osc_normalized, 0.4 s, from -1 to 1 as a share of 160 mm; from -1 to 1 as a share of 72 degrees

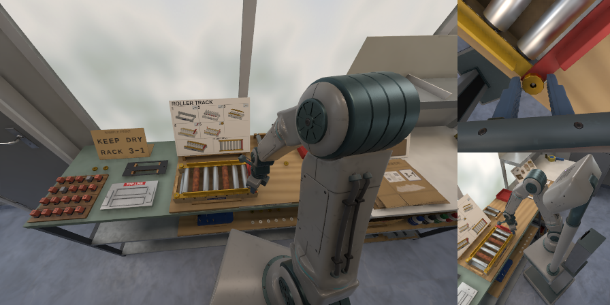R 370 168 97, 0 0 -100, 95 -30 0, 31. Base. Head 18 48. Camera -1 175 731, 64 21 -74, 31 -95 0

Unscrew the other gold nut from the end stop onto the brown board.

[-0.003, 0.003, 0.000, 0.000, 0.001, -0.026, 0.70, 0.000, 0.000, 0.000, 0.000, 0.000]
